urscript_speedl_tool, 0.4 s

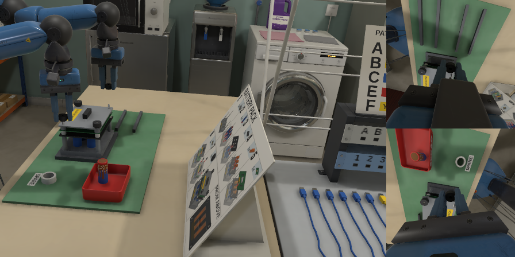R -315 444 952, 0 100 0, -95 0 -32, 23. L -244 444 1211, -1 100 1, 100 1 -4, 24. Base. Camera 1414, 3 43 90, 100 -7 0

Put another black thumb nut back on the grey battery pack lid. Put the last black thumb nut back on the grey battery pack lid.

speedl(in_tool([-0.135, -0.005, -0.014, 0.00, -0.01, -2.06]), a=5) # right
rq_move(254) # right
speedl(in_tool([-0.124, 0.021, -0.011, 0.00, 0.00, -1.60]), a=5) # left
rq_move(254) # left
set_base([0.000, 0.000, 0.000])
